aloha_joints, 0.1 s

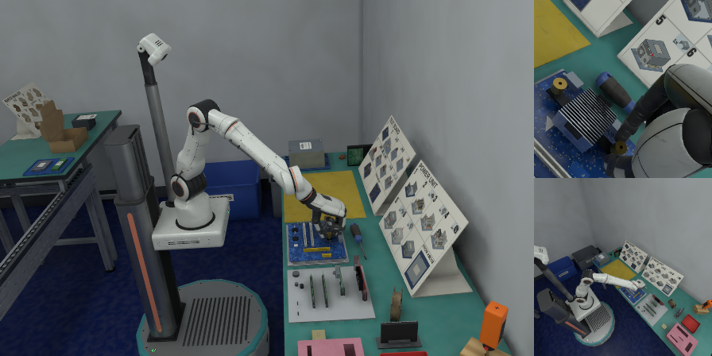R joints 37 20 99 29 52 -94, 610 -266 52, 0 -1 -100, 96 28 -1, 7, tips 23 46 177, 22 86 178, 9 64 99, -14 59 88, -31 58 79. Torso joints 429. Base. Camera 514 -1717 1048, -7 89 -46, 100 3 -9
[0.644, 0.352, 1.733, 0.501, 0.912, -1.643, 0.05, 0.023, 0.046, 0.177, 0.022, 0.086, 0.178, 0.009, 0.064, 0.099, -0.014, 0.059, 0.088, -0.031, 0.058, 0.079, 0.429, 0.000, 0.000, 0.000]

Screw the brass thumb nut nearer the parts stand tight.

[0.644, 0.351, 1.733, 0.499, 0.912, -1.640, 0.06, 0.013, 0.046, 0.177, 0.031, 0.085, 0.178, 0.009, 0.063, 0.099, -0.014, 0.059, 0.088, -0.030, 0.058, 0.079, 0.429, 0.000, 0.000, 0.000]
